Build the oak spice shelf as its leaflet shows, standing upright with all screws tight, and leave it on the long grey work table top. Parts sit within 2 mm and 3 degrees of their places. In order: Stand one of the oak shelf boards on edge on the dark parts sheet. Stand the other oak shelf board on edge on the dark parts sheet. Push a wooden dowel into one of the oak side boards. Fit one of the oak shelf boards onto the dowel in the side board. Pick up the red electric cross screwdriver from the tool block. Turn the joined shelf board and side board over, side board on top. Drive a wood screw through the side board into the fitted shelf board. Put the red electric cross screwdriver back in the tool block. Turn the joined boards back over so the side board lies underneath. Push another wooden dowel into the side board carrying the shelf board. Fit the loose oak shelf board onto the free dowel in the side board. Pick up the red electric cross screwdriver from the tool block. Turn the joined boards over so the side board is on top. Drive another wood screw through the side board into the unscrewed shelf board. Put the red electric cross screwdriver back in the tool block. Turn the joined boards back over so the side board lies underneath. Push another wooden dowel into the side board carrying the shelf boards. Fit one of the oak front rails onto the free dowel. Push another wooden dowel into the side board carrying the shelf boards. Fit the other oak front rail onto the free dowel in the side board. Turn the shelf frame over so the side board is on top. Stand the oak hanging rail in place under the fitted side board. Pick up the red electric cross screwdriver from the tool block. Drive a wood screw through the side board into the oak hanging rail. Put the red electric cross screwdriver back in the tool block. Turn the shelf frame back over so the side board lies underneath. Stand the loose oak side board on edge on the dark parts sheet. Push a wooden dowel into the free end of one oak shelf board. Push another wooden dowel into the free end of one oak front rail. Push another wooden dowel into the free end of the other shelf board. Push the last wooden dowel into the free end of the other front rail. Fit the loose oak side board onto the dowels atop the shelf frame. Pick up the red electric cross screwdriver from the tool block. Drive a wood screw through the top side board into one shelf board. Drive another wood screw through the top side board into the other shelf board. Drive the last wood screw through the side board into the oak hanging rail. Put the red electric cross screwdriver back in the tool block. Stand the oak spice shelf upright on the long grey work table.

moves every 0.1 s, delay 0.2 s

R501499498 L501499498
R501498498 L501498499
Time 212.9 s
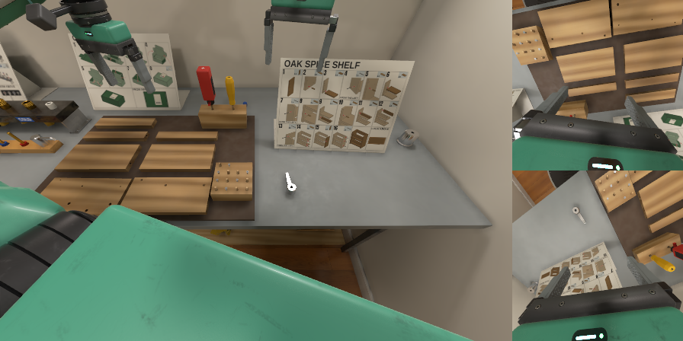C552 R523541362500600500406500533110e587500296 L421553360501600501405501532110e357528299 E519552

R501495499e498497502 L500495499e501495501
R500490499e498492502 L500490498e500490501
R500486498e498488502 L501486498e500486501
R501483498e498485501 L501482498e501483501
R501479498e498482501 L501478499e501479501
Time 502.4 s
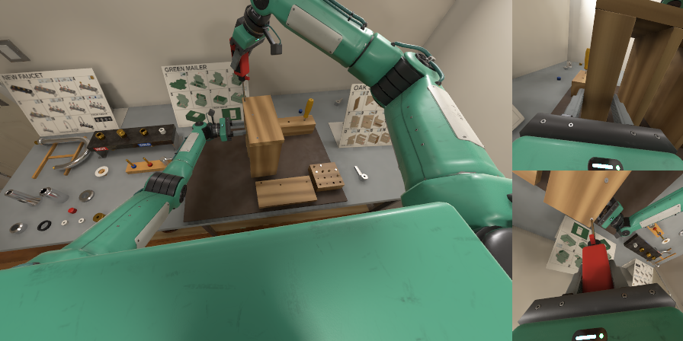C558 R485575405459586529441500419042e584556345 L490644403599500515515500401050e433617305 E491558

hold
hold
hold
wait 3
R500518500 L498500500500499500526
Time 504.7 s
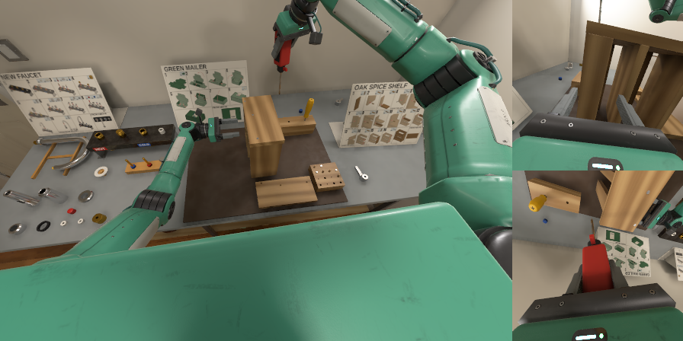C558 R522573414474588539415498447042e606553337 L480636394599500516516500401076e421627292 E491558

R524552512501519500500 L507464458501500496500
R523552511501517500500 L506487467501500494500
R522551511501515500500e501522496 L503514484501500494500
R516542508501510500500e500517497 L501535501501500494500
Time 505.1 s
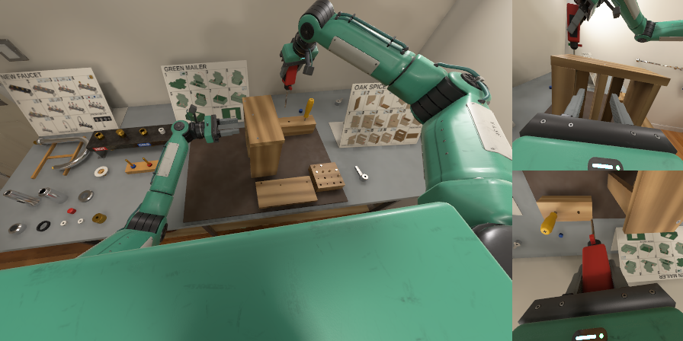C558 R533595420486588545404499472042e610563334 L482620378599497517517500401050e416637277 E491558

R508529504e498513499 L500543512501500494500
R502517500500501500500e498507500 L501537513501500495500
R499508498 L504525508
R499501497 L505514502501499499500
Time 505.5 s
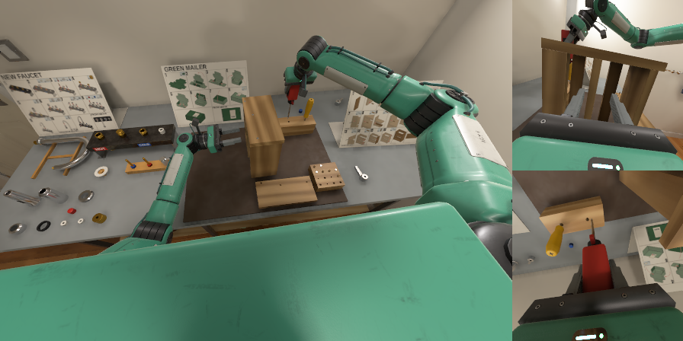C558 R540614424493588548401499486042e610570333 L483631377598489517517499401050e421640275 E491558

R499498497 L504507500
R499498498 L502503499
L500501499500500500500
hold
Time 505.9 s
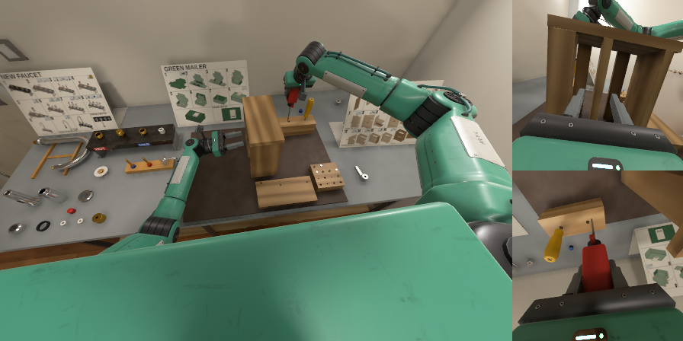C558 R540616424493588548401499487042e611571333 L485639380597486517518500402050e425639277 E491558

hold
R499497498501500500500
hold
R500498498 L500498498
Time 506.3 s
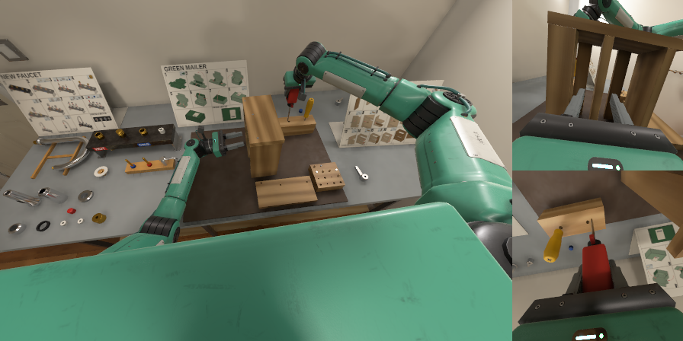C558 R540616424493588548401499487042e611571333 L485640380597486517518500402050e425639277 E491558

R501500500501500500500 L503498499
R503501502502500500500 L506497499
R506502503503500500500 L511496499
R508504503504500500500 L517495500
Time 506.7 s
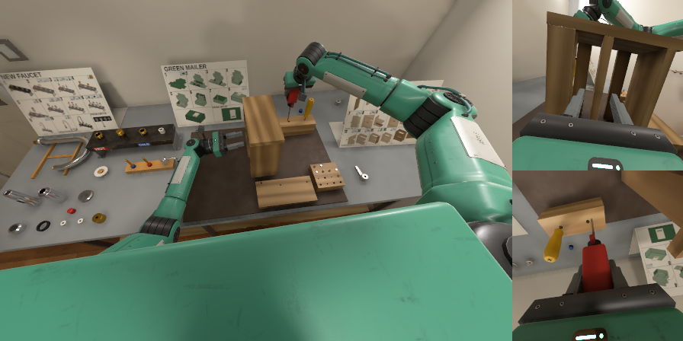C558 R540616425492587549401499487042e611571332 L486639380597486517518500402050e426639277 E491558

R506505502 L524495501500501500500
R503506500502500501500 L528494503
R500506500 L530494504
R499507499 L527495503
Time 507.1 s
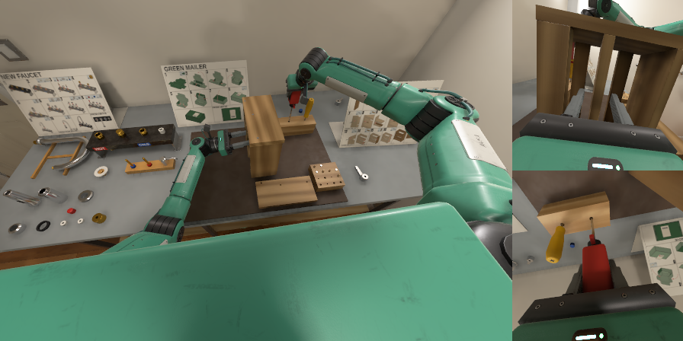C558 R543619427492585552401499486042e613573331 L493638381598486517517500401050e429639279 E491558

R499504498 L520496501
R499502498 L512497500
L506497499
L502498499
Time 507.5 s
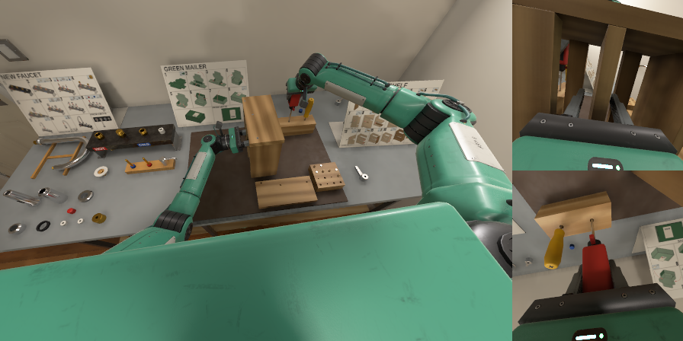C558 R543622427492584553401499487042e613574330 L504636383598486517517500401050e436637281 E491558

L500498499
hold
L499498499500500500460
L499499499500500500460
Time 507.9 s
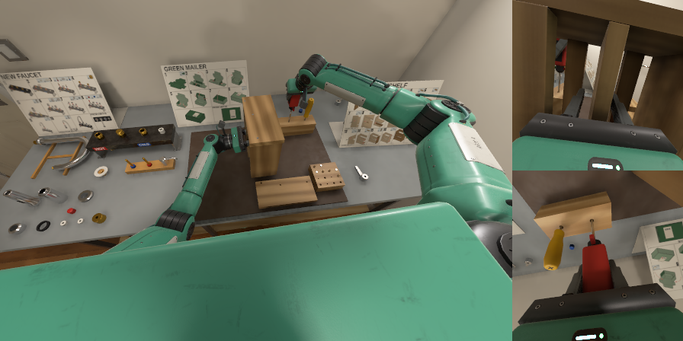C558 R543623427492584553401499486042e613575330 L506636383598486517517500401050e437637282 E491558

L499499498500500500460
L499499498500500500478
hold
hold
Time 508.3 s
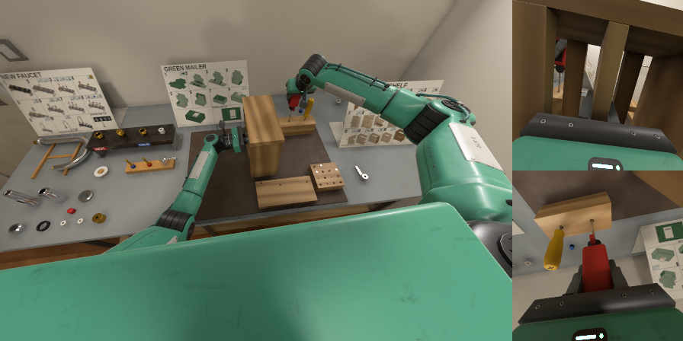C558 R543623427492584553401499486042e613575330 L506636383598486517517500401018e437637282 E491558

hold
hold
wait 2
R499502498
R499508498
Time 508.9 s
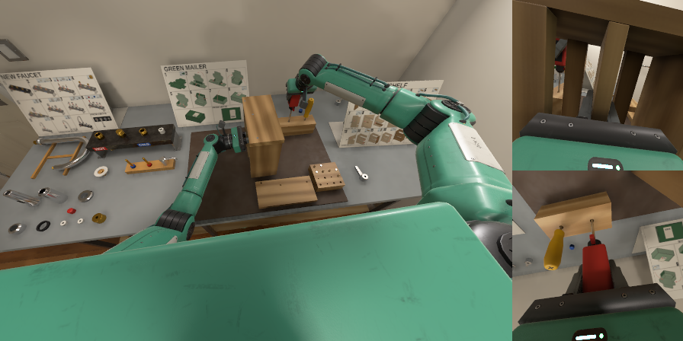C558 R543623427492584553401499487042e613575330 L506636383598486517517500401018e437637282 E491558

R499516498
R499526498
R499523498
R499515498
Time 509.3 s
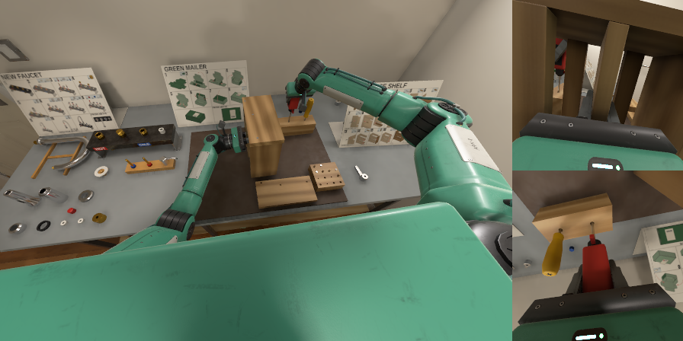C558 R543628427492584553401499487042e612576331 L507636383598486517517500401018e437637282 E491558

R499511498e495503502
R499507498
R499503498
R499501498500500499533
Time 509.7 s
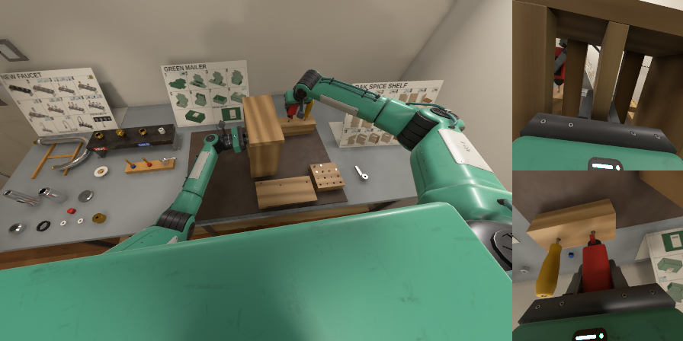C558 R543636427492584553401499486042e611580330 L506636383598486517517500401018e437637282 E491558

hold
hold
hold
hold
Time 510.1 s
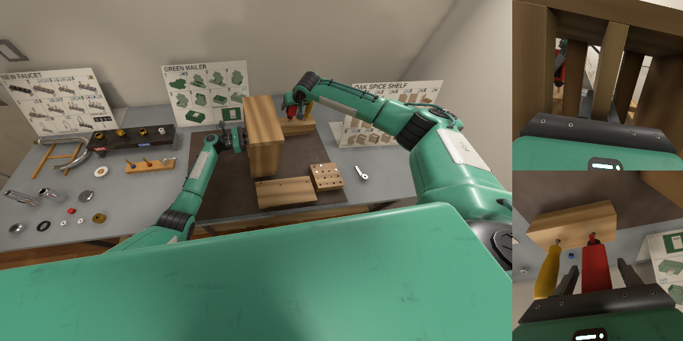C558 R543636427492584553401500486075e611580330 L506636383598486517517500401018e437637282 E491558

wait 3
R500489492 L499486499
R502478485 L499474499501499500500
R504464477 L499463500507495501500
R507457469499500500500 L499462498513492501500
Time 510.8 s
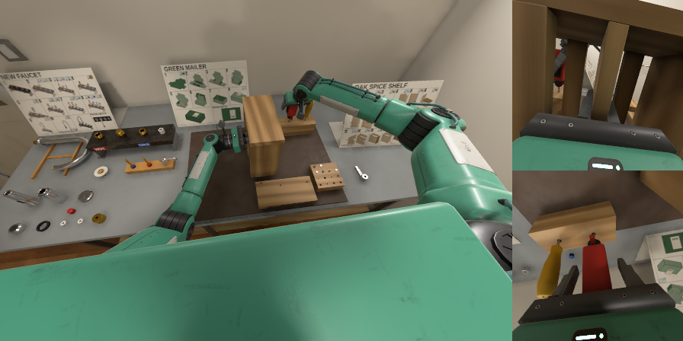C558 R544634425492584553401500487075e612579329 L506635383598487517517500401018e437637281 E491558

R514462465497500500500e523483488 L499467498517490502500
R523472464494500499505e525483485 L498473499518489503500e500505492
R535485462490500498500e528486480 L497480501519488504500e500505491
R544494460487499498500e530488475 L496483501519488505500
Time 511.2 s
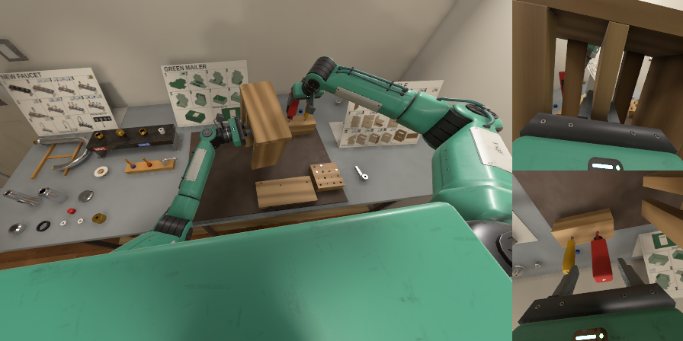C558 R548619413492586551401499487075e622573325 L506622384596488527529522407018e435639278 E491558

R549500458486499498500 L495485499518488506500
R551501457486500498500 L495487498517488507500
R551502457485500497500 L494490498517488508500
R549502459486499497500 L494492498517488509500
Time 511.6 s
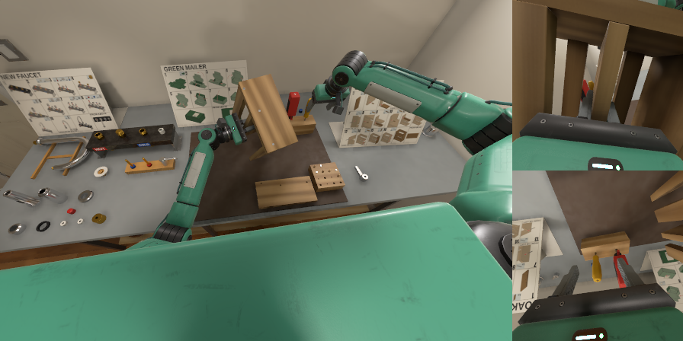C558 R567617396495593535401500486075e635567313 L504617384590489542541552425018e434642272 E491558

R539501467490499498500 L493495498516488510500
R529500476494500499500 L493496498516489511500
R518500484 L492496498516489511500
R510500490498500500500 L492497498515489512500
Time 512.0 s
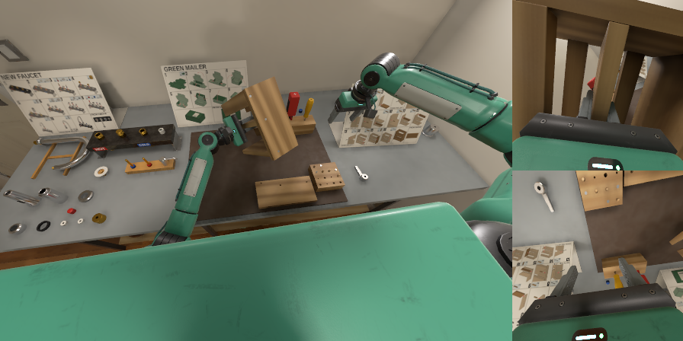C558 R586617382497598520401500485080e646564300 L502615384583492556541576450018e434645267 E491558

R504499495 L492497497514489513500
L492497497514489514500
L492497497513489514500
L492497497513490515500
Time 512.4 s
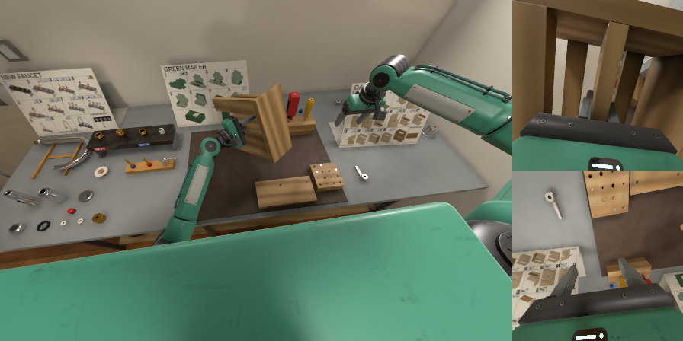C558 R590618379497598517401500485080e648563296 L499616384573496568528593475018e433647262 E491558

L492497496512490516500
L492497496512490516500e513504489
L493496496511491516500e517503489
L493496497510491517500
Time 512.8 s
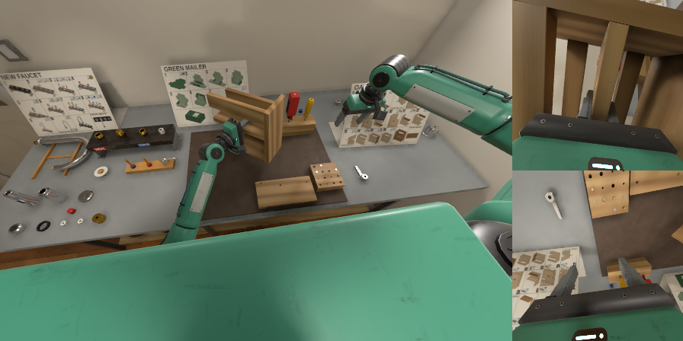C558 R590618379497599517401500485080e649563296 L495617384561501580503600496018e435649257 E491558

L492497497510490518500
L493497497510491519500
L494497497508492520500
L494497497508491520500
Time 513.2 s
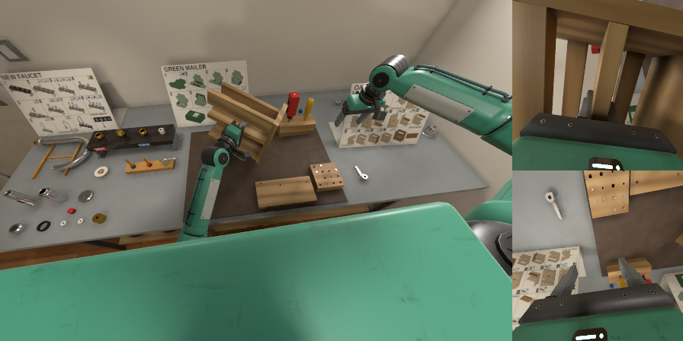C558 R590618379497599517401500485080e648563296 L492618383547505588473596508018e443650251 E491558

L494497497507491520500
L495498497506492520500e513500496
L495498497506492521500e502500500
L495500498505492522500e495501502
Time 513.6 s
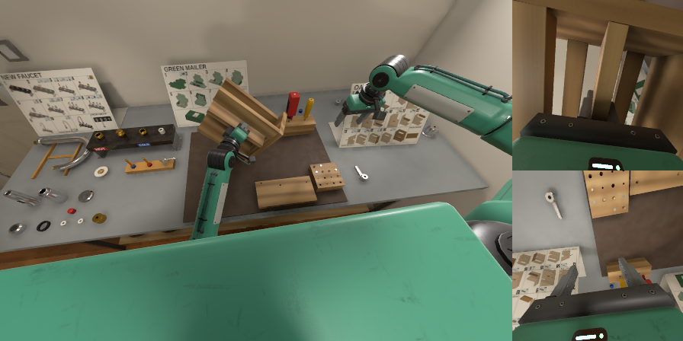C558 R590618379497599517401500485080e648563296 L489619383531510594442581510018e453650247 E491558

L496502498504493522500e492500504
L497505498503493522500e496500503
L497509498503493523500e496500503
L497511498502493523500e499500502
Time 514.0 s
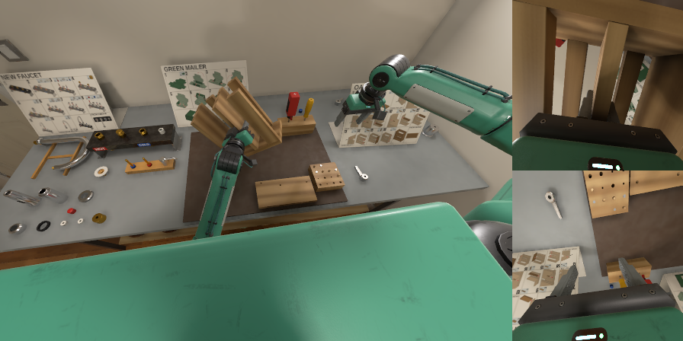C558 R590618379497598517401500485080e648563296 L487621383515513598418557505018e453650247 E491558

L496513498501493523500e500500502
L497516497500493523500e495500505
L497519497500493521500e496500504
L497520498500494519500e501499501
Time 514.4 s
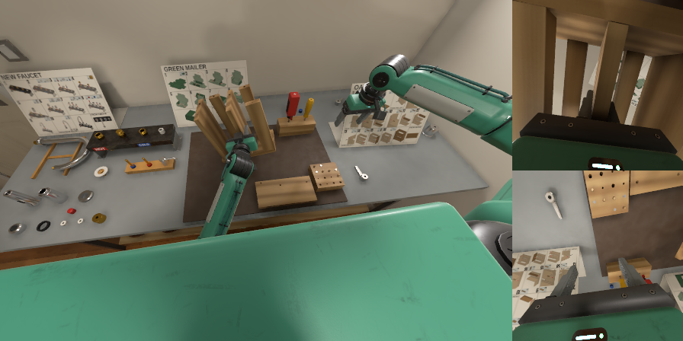C558 R590618379497599517401500485080e648563296 L486628383498515599403525494018e453650247 E491558

L497520498500496514500e503500499
L499518497500498508500e501500498
L499515497
L499510498
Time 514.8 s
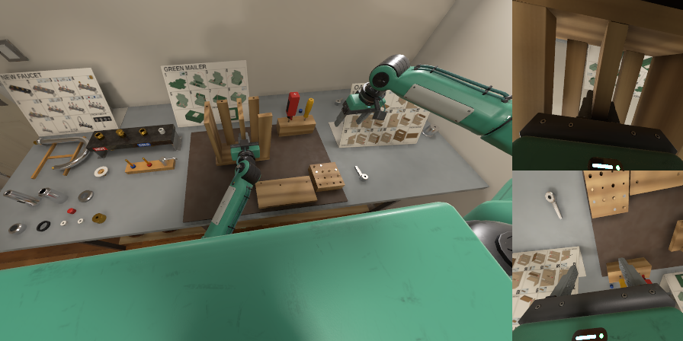C558 R590618379497599517401500485080e648563296 L485638383486514598401502486018e453650247 E491558

L498505498
L499503498
L500500498
L500499498
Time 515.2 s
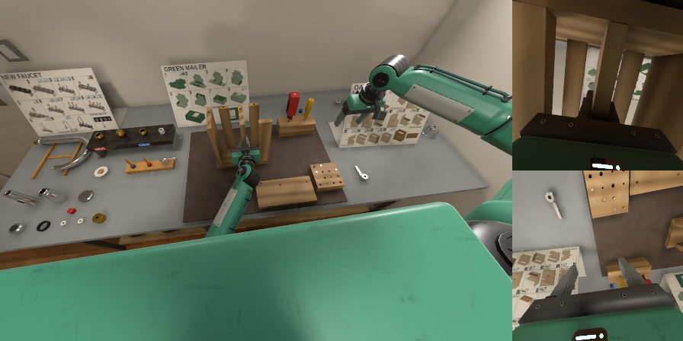C558 R590618379497599517401500485080e648563296 L485644383486515598401501486018e453650245 E491558

L499498498501500501500
R499499498
hold
L499498499
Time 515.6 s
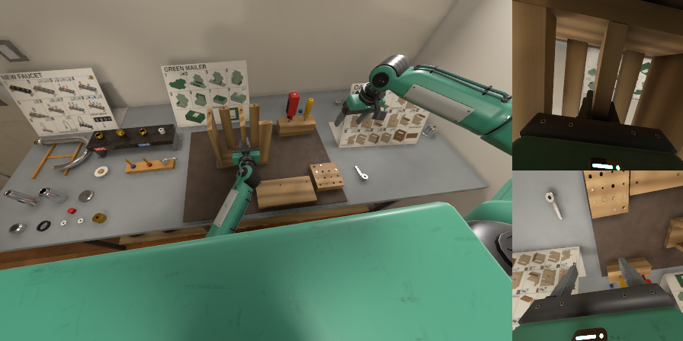C558 R590618379497598517401500485080e648563296 L485644383486514598401501486018e453651245 E491558

hold
hold
R494502490499499501500 L499500499500500501532
R488508479498497503500
R481515465496495505500
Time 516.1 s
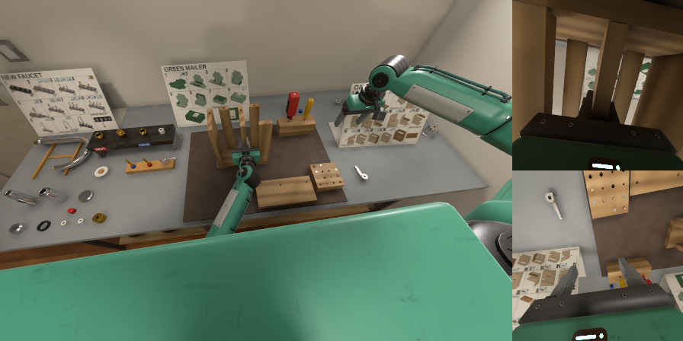C558 R590618379497598517401500485080e648563296 L485644383486513598401501486018e453651245 E491558

R476519455494494506500
R474521451493493507500
R473521450493492508500 L499500497
R472521450493492508500e505498490 L500499490
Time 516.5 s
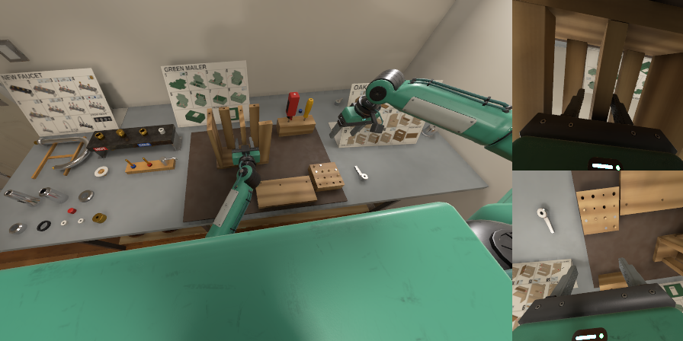C558 R583624367490599511402493479080e651564292 L485644383486513598401500486050e453651246 E491558

R472521450493493507500e504500492 L502497480
R473521450493493507500 L504495468
R473521449493492508500 L505493460499501500500
R473521449494493508500 L507495456495502499500
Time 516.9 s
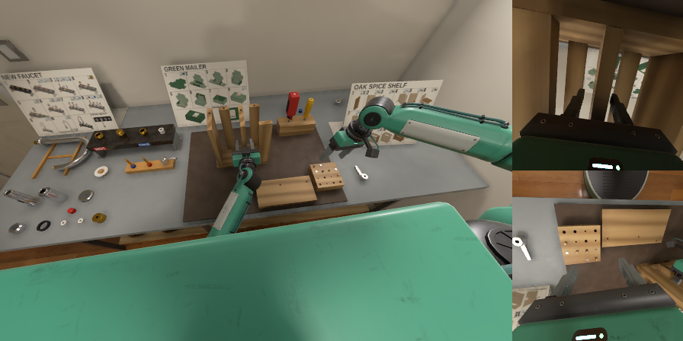C558 R572634346479598500407480470080e653564287 L486644379486514598401500486050e453651242 E491558

R475522453495494506500 L509496457489503497500e499501472
R484526471496496504500 L513499459481506495500e500500482
R493528489 L516502461474508494500e503500492
R499524499 L520504461468510493500e510499502
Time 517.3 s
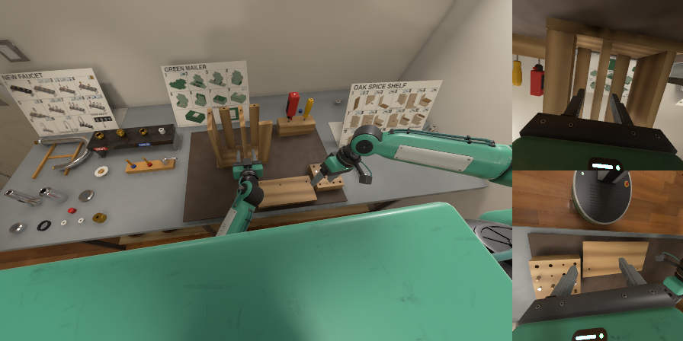C558 R561644326470595489413468463080e653567285 L489642362489522597401501488050e453652229 E491558

R500515500 L522504459464512492500e508499516
R500507499 L523502456463513492500e502499530
L521501455463513492530e499498539
L520500455463512492500e496497545
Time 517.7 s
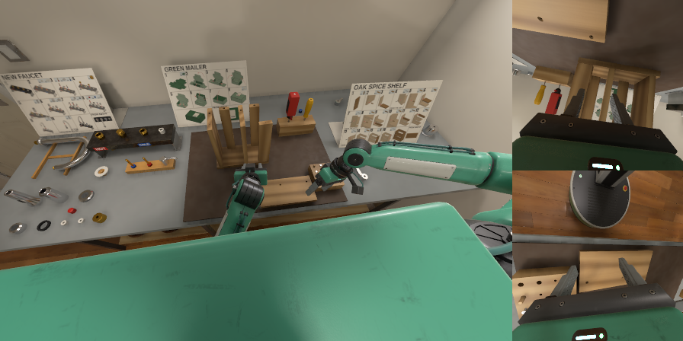C558 R559654323468594486414465463080e652571287 L497644345506561579400509500050e455652228 E491558

L519499457463512493500e499495543
L515499463468510494500e501494535
L513499470474508495500e494495531
L511500474477507496500e469493544
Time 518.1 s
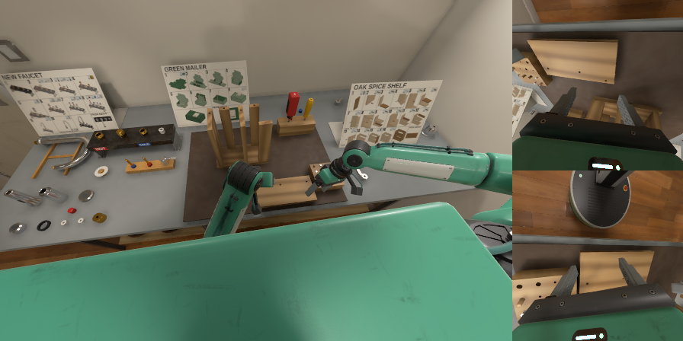C558 R559655323468594486414466462080e652571287 L507645327525590535403523510080e453651244 E491558

L506508481482505497500e456492542
R498499499 L499520491488503498500e459494527
L498523496493502499500e471496513
L499518498e481497507
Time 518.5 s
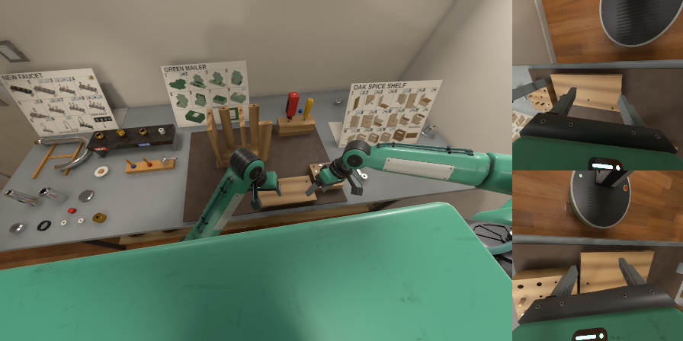C558 R559655323468594486414466463080e652571287 L512646316533594502406533511080e442648259 E491558

L500510499e489498504
hold
hold
hold
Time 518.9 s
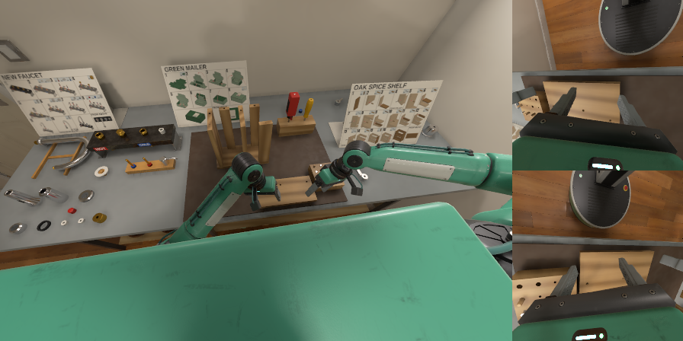C558 R560655323468594486414466462080e652571287 L512654315534594496407534511080e434647262 E491558

hold
hold
L500499500
hold
L499499500
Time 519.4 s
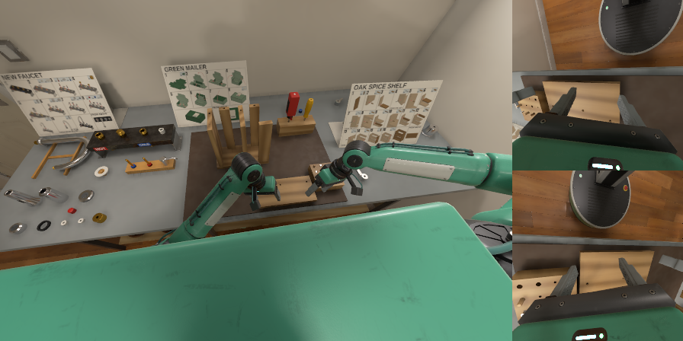C558 R559655323468594486414466462080e652571287 L512654315534594496407534511080e433647262 E491558

hold
hold
R499504499 L498504499e494500501
R498509498 L496509498e488499502
R498515498500501500500 L495514498e482498502
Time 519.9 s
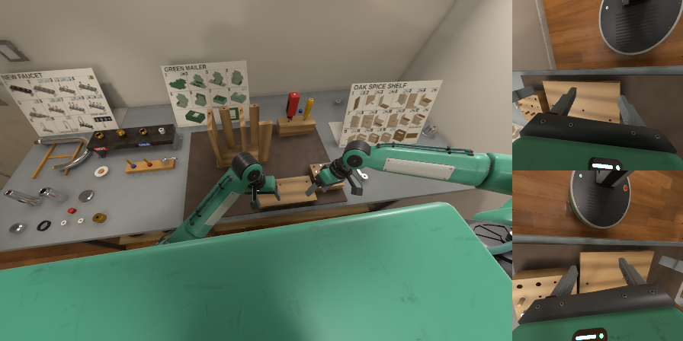C558 R559655323468594486414466463080e652571287 L512654316534594496407534511080e433647262 E491558

R498519498 L494517498e484499498
R498519497 L495518498e489501495
R498517497500501499500 L497517498
R498513498 L500512499
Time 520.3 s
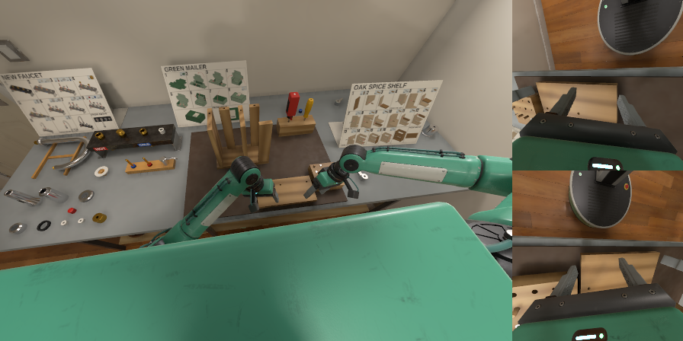C558 R559661323468594486414465463080e651574288 L510660315534594496407534511080e427647262 E491558

R496509499 L502509499
R493504499501500500500 L503505499
R489500498 L500501499
R484499496 L491499498
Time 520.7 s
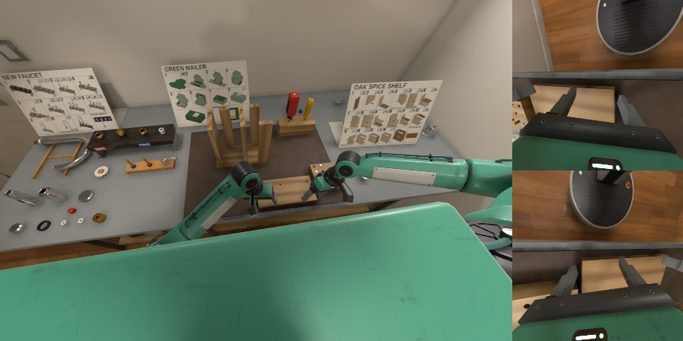C558 R558667322469594487413466464080e649577290 L510666315534594496407534511080e426647261 E491558

R478499496 L482499497
R476498496 L479499496
R480498496e491506512 L480498496
L484499497
